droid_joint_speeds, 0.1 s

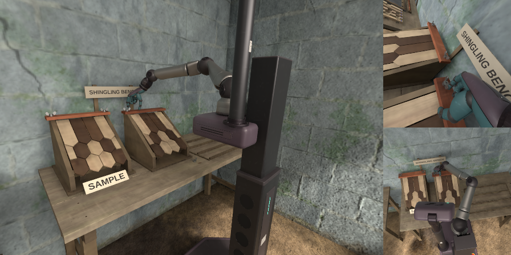R joints 28 70 68 66 -50 44 -21, 719 121 1081, 1 0 -100, 69 72 1, 31, tips 15 16 124, 13 81 125, 6 44 75, -9 40 66, -21 39 59. Torso joints 816. Base. Camera -387 706 1264, 68 -69 -25, -70 -71 4

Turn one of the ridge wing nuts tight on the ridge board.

[0.00, 0.00, 0.00, 0.00, 0.00, 0.00, 0.00, 0.83, 0.000, 0.000, 0.000, 0.000, 0.000, 0.000, 0.000, 0.000, 0.000, 0.000, 0.000, 0.000, 0.000, 0.000, 0.000, 0.000, 0.000, 0.000, 0.00]
